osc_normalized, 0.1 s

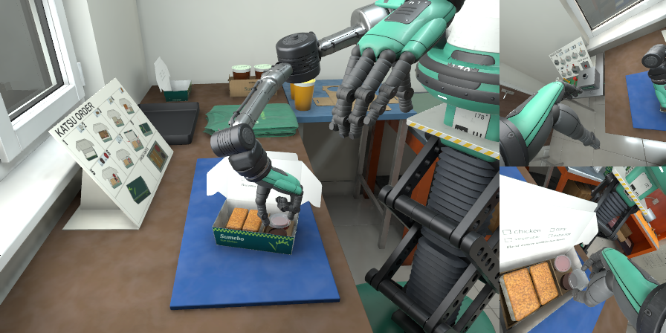R 487 -101 91, 5 5 -100, -99 13 -4, 27, tips 15 18 124, 15 75 125, 6 43 71, -9 41 63, -21 39 57. L 501 124 398, 0 0 -100, -100 0 0, 96, tips 15 12 123, 21 -106 124, 4 -106 125, -13 -107 122, -28 -104 102. Base. Camera 861 429 568, -44 -76 -48, -86 51 -3

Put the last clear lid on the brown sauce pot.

[0.000, 0.000, 0.000, 0.000, 0.000, 0.000, 0.76, 0.000, 0.000, 0.000, 0.000, 0.000, 0.000, 0.000, 0.000, 0.000, 0.000, 0.000, 0.000, 0.000, 0.000, 0.000, 0.000, 0.000, 0.000, 0.000, 0.000, 0.000, -1.00, 0.000, 0.000, 0.000, 0.000, 0.000, 0.000, 0.000, 0.000, 0.000, 0.000, 0.000, 0.000, 0.000, 0.000, 0.000, 0.000, 0.000, 0.000]
